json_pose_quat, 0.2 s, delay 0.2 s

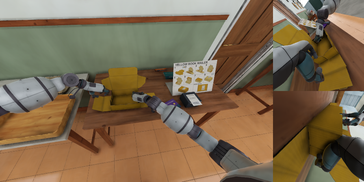R 744 -109 827, 92 -15 -36, 14 99 -6, 0, tips 25 44 132, 28 63 134, 8 59 84. L 695 193 895, 21 -5 -98, -11 99 -7, 26, tips 24 -25 135, 25 -88 135, 9 -54 92. Base. Head -9 47. Camera 184 -12 1460, 67 -10 -73, -15 -99 0
{"right": {"position": [0.744, -0.109, 0.827], "rotation": [0.560, 0.040, 0.825, -0.064], "gripper": 0.000, "thumb": [0.025, 0.044, 0.132], "index": [0.028, 0.063, 0.134], "middle": [0.008, 0.059, 0.084]}, "left": {"position": [0.695, 0.193, 0.895], "rotation": [0.106, -0.060, 0.992, -0.030], "gripper": 0.026, "thumb": [0.024, -0.025, 0.135], "index": [0.025, -0.088, 0.135], "middle": [0.009, -0.054, 0.092]}, "base": [0.000, 0.000, 0.000], "head": [-0.150, 0.822]}

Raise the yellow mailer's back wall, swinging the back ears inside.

{"right": {"position": [0.745, -0.110, 0.821], "rotation": [0.579, 0.043, 0.812, -0.062], "thumb": [0.027, 0.063, 0.122], "index": [0.031, 0.047, 0.123], "middle": [0.008, 0.058, 0.083]}, "left": {"position": [0.690, 0.265, 0.859], "rotation": [0.012, -0.079, 0.990, -0.118], "thumb": [0.024, -0.026, 0.134], "index": [0.025, -0.090, 0.135]}}
